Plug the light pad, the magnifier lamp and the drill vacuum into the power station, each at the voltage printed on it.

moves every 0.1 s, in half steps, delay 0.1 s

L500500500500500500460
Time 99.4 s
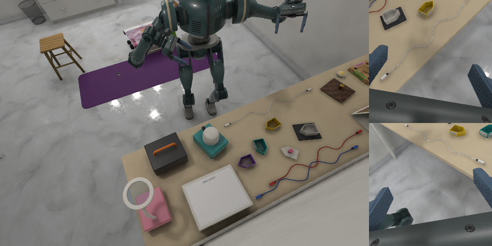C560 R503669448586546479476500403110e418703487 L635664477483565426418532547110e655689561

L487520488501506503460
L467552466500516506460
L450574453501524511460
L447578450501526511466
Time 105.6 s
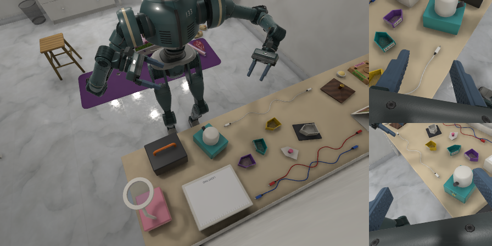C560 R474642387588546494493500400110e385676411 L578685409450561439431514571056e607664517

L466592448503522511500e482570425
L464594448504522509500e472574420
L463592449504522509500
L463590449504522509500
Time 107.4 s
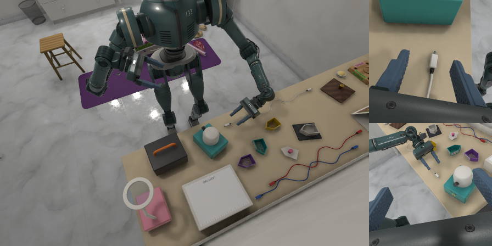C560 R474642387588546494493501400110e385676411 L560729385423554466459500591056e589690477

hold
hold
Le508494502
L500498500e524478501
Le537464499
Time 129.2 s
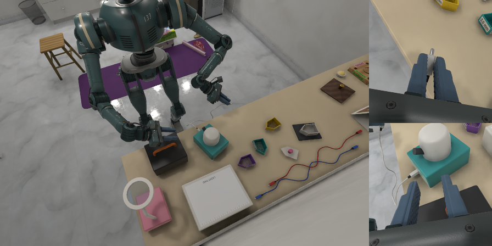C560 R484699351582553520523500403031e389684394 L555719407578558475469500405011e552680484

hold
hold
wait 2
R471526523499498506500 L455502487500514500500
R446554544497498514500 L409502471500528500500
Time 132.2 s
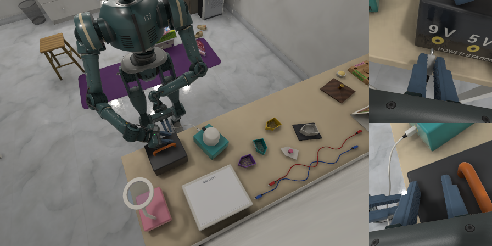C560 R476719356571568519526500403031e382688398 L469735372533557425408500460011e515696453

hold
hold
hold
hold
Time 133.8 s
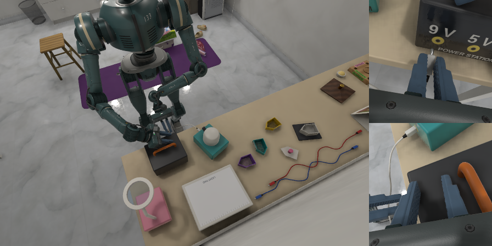C560 R476719356571567519526500403031e382688398 L469735372533558425408500460011e515696452

R498520499 L500496488531500515500
R498526499 L500496488532500513500
R497528501 L500496488532500513500
L500496488531500515500
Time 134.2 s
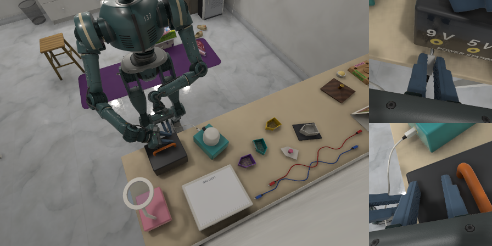C560 R476719356573566519526499403031e383688398 L469734370526576440408500460011e514693448

L501498489526500512500
L502498488520502509500
L503498486
L506500485504500502500
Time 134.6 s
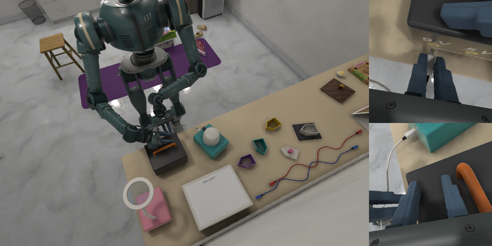C560 R476719356573566519526500403031e383688398 L469733367520587454408500461011e513690444

L507502483
L509500480
L510500478
L509500475
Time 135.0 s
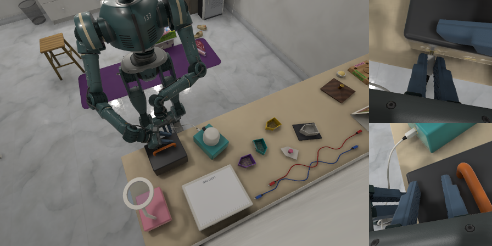C560 R476719356573566519526500403031e383688398 L470733366519587456408500460011e513689443

L509500475
hold
L507500483
hold
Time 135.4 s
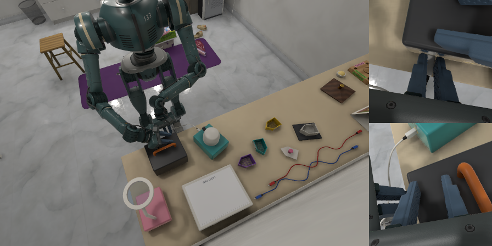C560 R476719356573566519526500403031e383688398 L471733365519588456408501460011e512689442

L506500485
L502500492
L501498498
L500498500
hold
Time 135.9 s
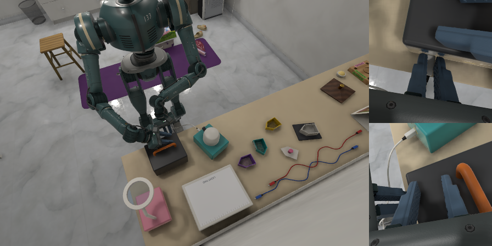C560 R476719355573566519526500403031e383688398 L471733365520587455408500460011e513689443

hold
L500498500500500500515
hold
hold
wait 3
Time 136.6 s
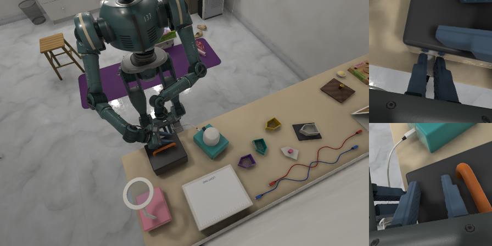C560 R476719356573566519526500403031e383688398 L470732365520587454408500460024e513689443

hold
L501504498
hold
L501504498500500500500
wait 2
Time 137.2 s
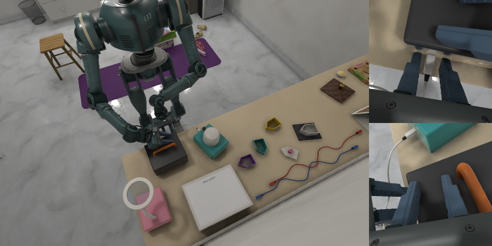C560 R476719356573566519526500403031e383688398 L471733365520587454408500460026e513689443

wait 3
L500502496
hold
L500502496
hold
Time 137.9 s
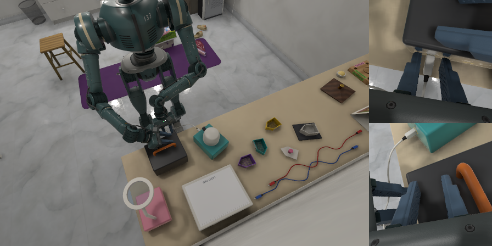C560 R476719356573566519526500403031e383688398 L471733365520587454408500460026e513689443

hold
R475496496 L483482536500500500504
R452466487498498508500e470490493 L467462573
R446438473493498512500 L460450581495508497500
R451432460486496517500 L464448565487516495500
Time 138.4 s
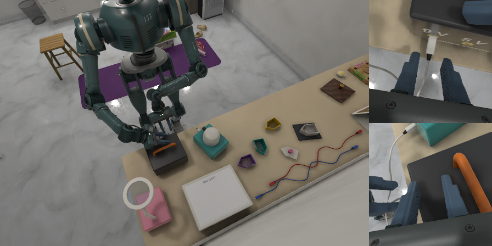C560 R467711352568571518527498404031e378686396 L464725377519585451407500464030e515691446

R459446450483496523500 L474456538483522493500
R464456444482496524500 L481460515479526493500
R466460445481496526500 L486464497476528494500
R469464449482498524500 L489468492475528496500
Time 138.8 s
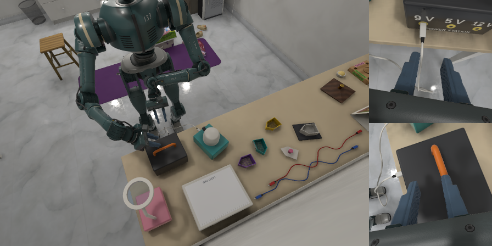C560 R460703342556582510530492405031e378675388 L461717380513577437402500479030e520690448

R480474466487498516500 L492470486475530496500
R492490486 L491472484476530498500
L489474483476528498500
L489472483475528500500
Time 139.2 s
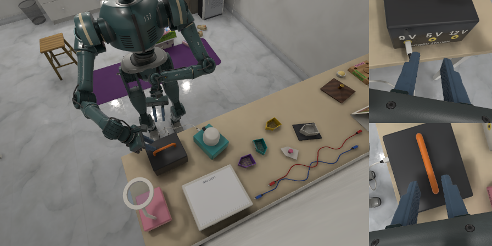C560 R458700337550586506532488406031e378671385 L459711377500564423400500500030e527687450

L492472482476528503500
L492474482476530503500
L491474484475530504500
L491474484476528507500
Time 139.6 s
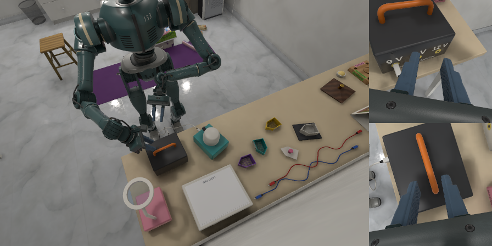C560 R458700337550586506532488406031e378671385 L457705374481549415402500521030e535684453

L491472484476528507500
L491472484477530508500
L490474485477530508500
L490472485478528511500
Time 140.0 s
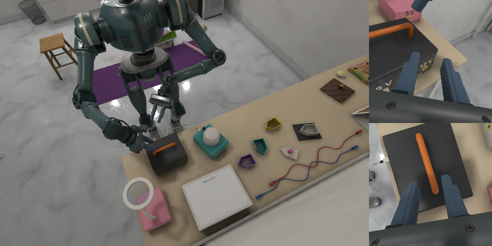C560 R458700337550586506532488406031e378671385 L455700370461533414409500541030e541680456

L489472487477528513500
L491474488480528512500
L494484494487518507500
hold
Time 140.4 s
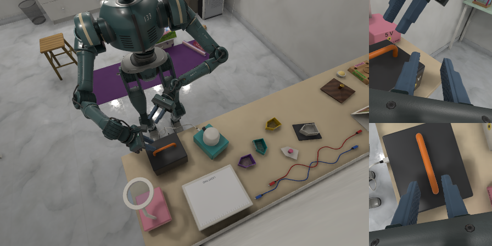C560 R458700337550586506532488406031e378671385 L453695368444518419418500557030e543680459

hold
L500500500
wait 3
L499498502
hold
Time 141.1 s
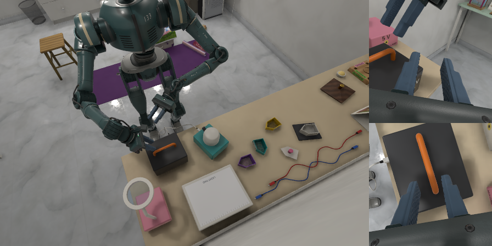C560 R458700337550586506532488406031e378671385 L453694368444518419418500557030e543680459

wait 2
B501501500
B502503500
B504506501
B506510502
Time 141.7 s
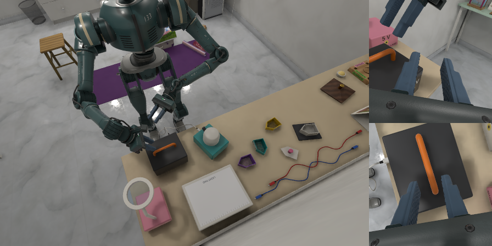C560 R459700337550586506532488406031e380671385 L454694368444518419418500557030e545680459

B509513502
B511517502
B514520503
B515522504
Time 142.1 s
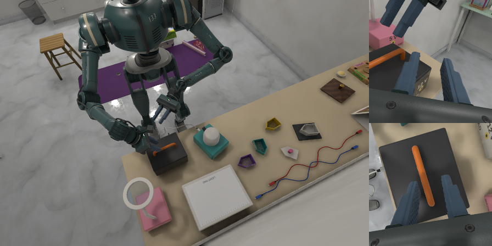C560 R466700335550586506532488406031e388671383 L461694367445518419417500556030e553680458

B517525504
B519528504
B521530504
B522532505
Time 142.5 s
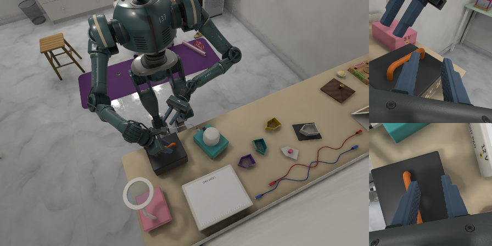C560 R481700333550586507533488406031e403671379 L475694364446518418417500555030e566680456

B523534505
B524536506
B525538506
B526539506
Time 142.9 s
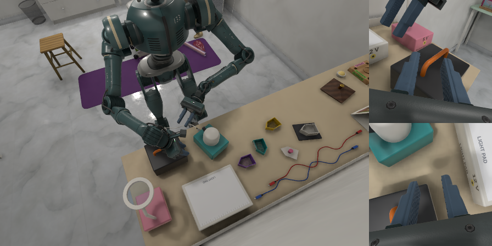C560 R503700329550586508535488407031e422671374 L497694360447518417416500554030e584680454

B527539506
B528541506
B527541506
B528541506
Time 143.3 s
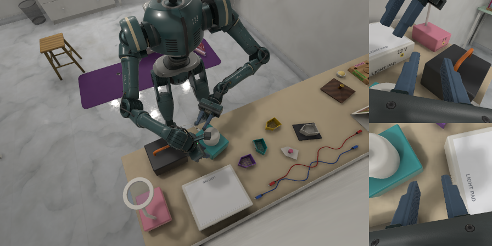C560 R523700326550586509537488408031e444671369 L516694357448518416415500553030e605680451

B527540506
B527541506
B527540506
R502500501 L502500501 B526538506
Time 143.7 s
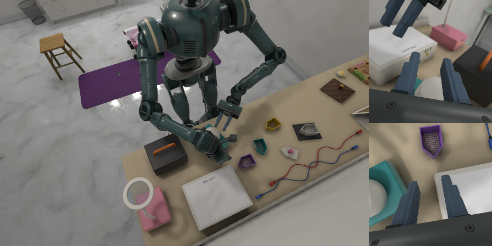C560 R549700322550586510538488408031e466671365 L542694353450518415414500551030e625680450

B525537506
B524536506
B523534505
B522532505
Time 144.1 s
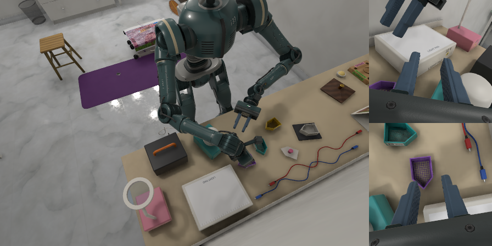C560 R569700320549586510540488409031e486671361 L562694351451518414413500549030e643680449

B520529504
B518526504
B516524504
B515522504
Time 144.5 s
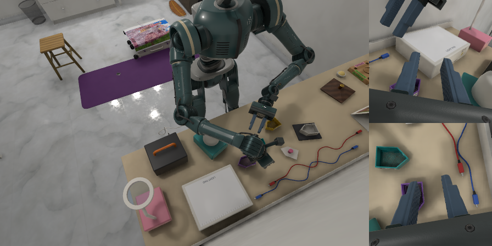C560 R585700318549586511541488410031e501671358 L576694349452518414412500548030e658680448

B512518503
B510515502
B508512501
B506509501
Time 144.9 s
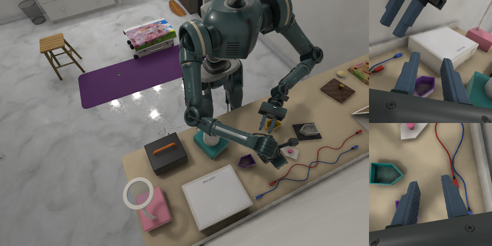C560 R593700317549586511542488410031e510671357 L585694348453518414412500548030e666680448

B504505501
hold
hold
hold
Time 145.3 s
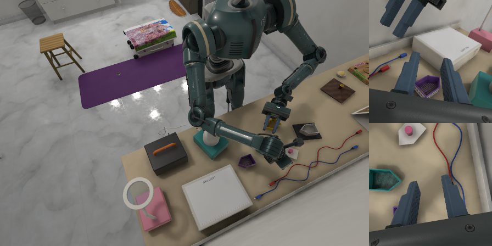C560 R596700317549586512542488410031e511671356 L587694348453518413412500548030e667680447

hold
R502506497499500502526
R504534483491500509500
R508562467483498517500
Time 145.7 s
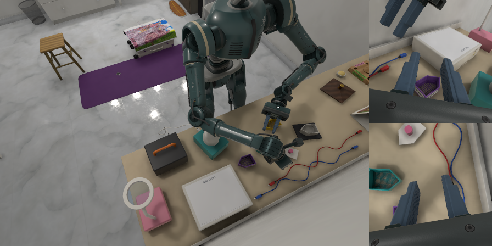C560 R596702316547588510542487410045e512671356 L587694348453518413412500548030e667680447

R510580458478498521500
R509580455475500522500
R509580455475502522500
R509578455476502520500
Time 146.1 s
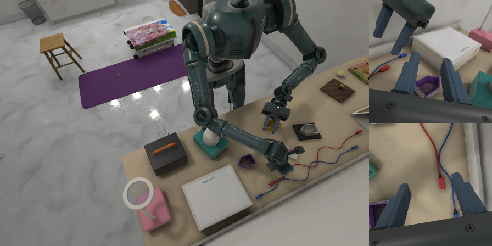C560 R598719307533594495545479413057e521670357 L587694348453518413412500548030e667680447

R501574460481502516500
R491564467485500511500
R490538479491500506500
R496514492
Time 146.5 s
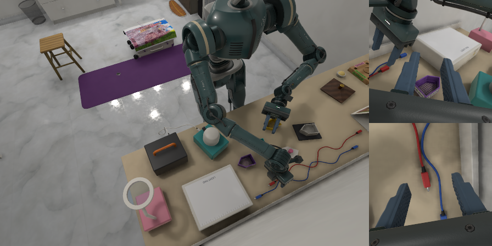C560 R597732300524596485547474416057e528670358 L587694348453518413412500548030e667680447

hold
hold
R502520504503502502474
R507540507507502505500
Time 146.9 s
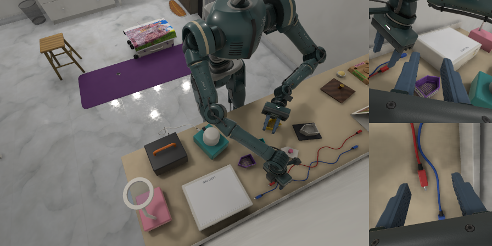C560 R597735300523596486547476415050e529670359 L587694348453518413412500548030e667680447

R509546509508500503500
R504538505504500501500
R500528503
R502520501
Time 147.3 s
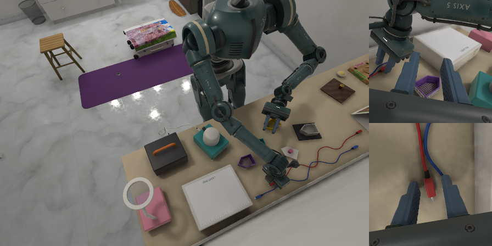C560 R598742301522597488547479414031e536670361 L587694348453518413412500548030e667680447

R502510501
R500508500
hold
hold
R500508500500500500469
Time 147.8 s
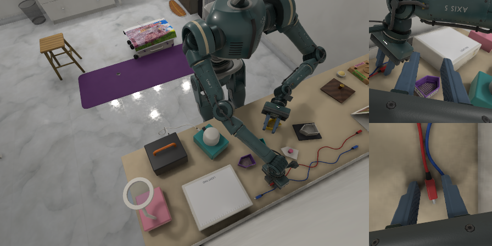C560 R598742301522597488547479414030e537669361 L587694348453518413412500548030e667680447

hold
hold
hold
R501504498
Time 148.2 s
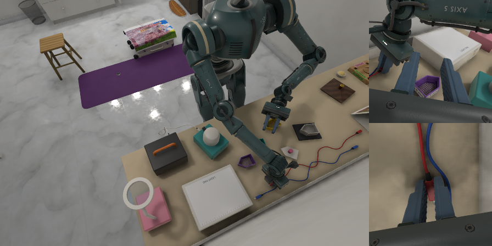C560 R598742301522597488547479414011e537669361 L587694348453518413412500548030e667680447

hold
hold
hold
R498464496496500499500
R495424494492498497500
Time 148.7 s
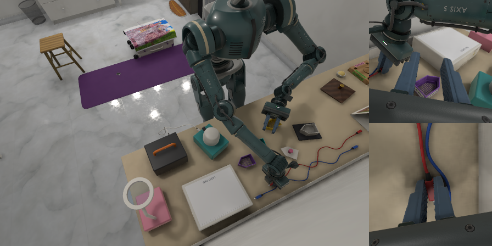C560 R598742301522597488547479414011e535670361 L587694348453518413412500548030e667680447

R486400495495492497500e434498476
R478402500498486499500e449488479
R473404501500482500500e456480479
R471412499502482501500
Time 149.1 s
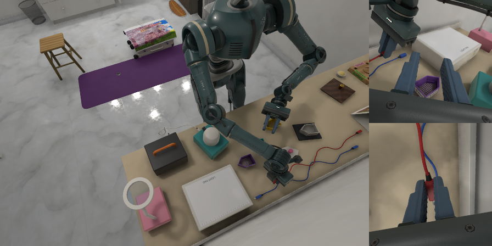C560 R594720300525596487554475420011e523668356 L587694348453518413412500548030e667680447

R480446501502488501500
R493480500
hold
hold
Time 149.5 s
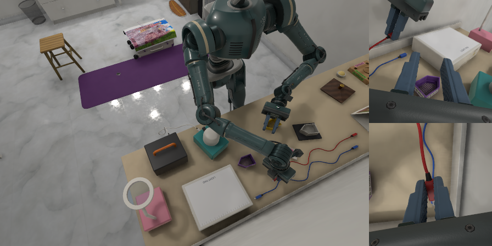C560 R592713300525596489558476422011e520665354 L587694348453518413412500548030e667680447

hold
hold
hold
hold
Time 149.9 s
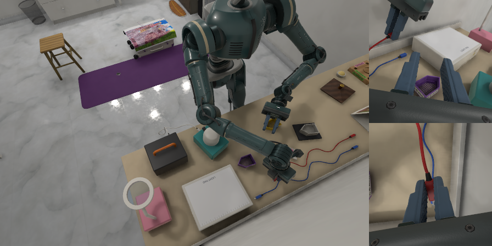C560 R592713300525596489558476422011e520665354 L587694348453518413412500548030e667680447

B500497499
B500492497
R497500500 B499485496
B499480494
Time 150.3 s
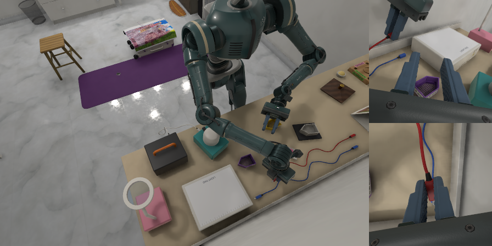C560 R588713299525596488558476422011e516665353 L584694346453518414412500548030e664680445

B499475493
B499471491
B498467490
B498465489
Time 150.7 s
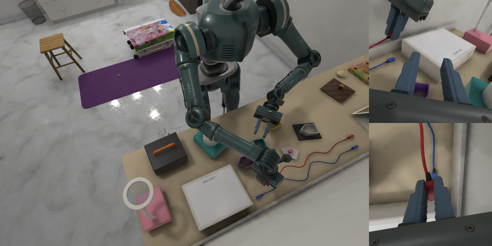C560 R576713294524596488556476421011e503665350 L572694341451518415413500550030e653680438

B498464489
B498463489
B498463489
B499465489
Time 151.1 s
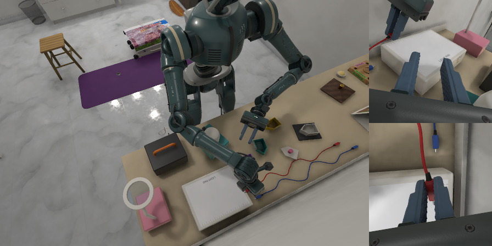C560 R556713288524596487553476419011e485665345 L554694335448518416415500553030e638680429

B499468490
B499472491
B499476493
R500500500 B499481494
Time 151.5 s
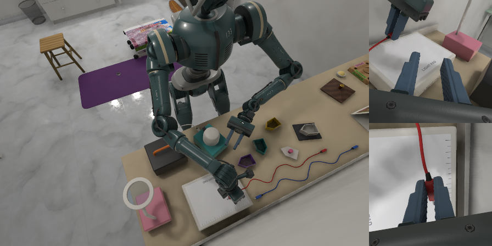C560 R537713282524596486551476417011e471665342 L537694329446518418417501555030e626680421

B499486496
B499493498
hold
hold
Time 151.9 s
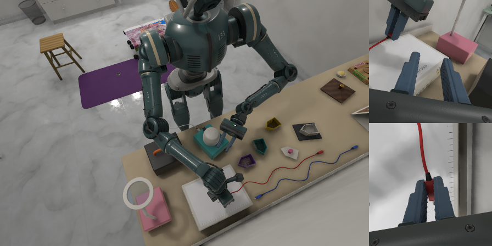C560 R532713281524596486550476417011e466665341 L532694328445518418417500556030e622680420

hold
hold
hold
hold
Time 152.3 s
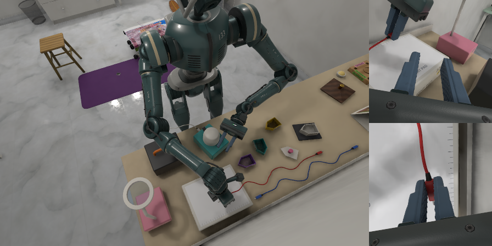C560 R533713281524596486550476417011e466665341 L533694328445518418417500556030e622680420

R477500480502486501500
R454500460503470502500
R443500450503464502500
R446502454503464502500
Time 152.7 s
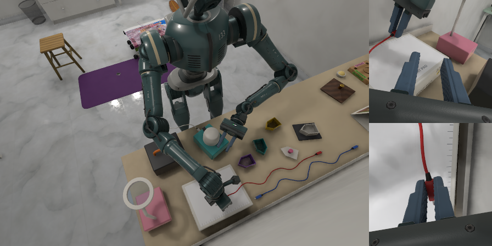C560 R526713275524597491561478424011e468661340 L533694328445518418417500556030e622680420

R451502461503464504500
R454502472503464504500
R457502487503464504500
R460502503502464505500
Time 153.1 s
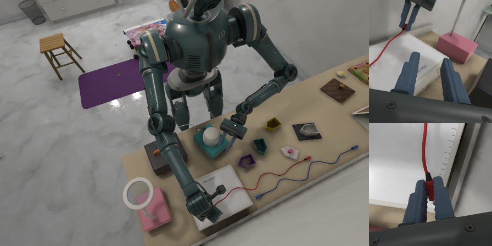C560 R516713268523597500579481442011e478650338 L533694328445518418417500556030e622680420

R464504519502466505500
R466504532502466505500
R469506547503466506500
R476504560503466506500
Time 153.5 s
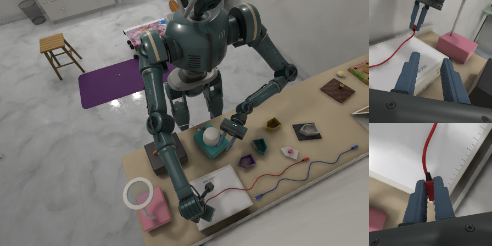C560 R508714274518598507593486466011e467656338 L533694328445518418417500556030e622680420

R479504571502464508500 L499508481504502497500
R477504577502464508500 L495526444511504492500
R477504577503464506500e438534520 L491538417519506487500
R478506575502464505500 L494542409521508487500
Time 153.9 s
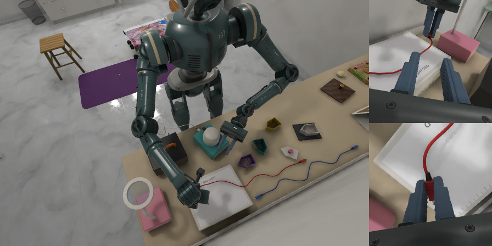C560 R504715289510599512599491491011e451664341 L531699318444526421419500558030e620673409

R479504573501464507500 L495540410519508486500
R479504573501464507500 L494540412519506486500
R479506573501464507500 L494542412519506486500
R480510572501464507500 L494546412520506484500
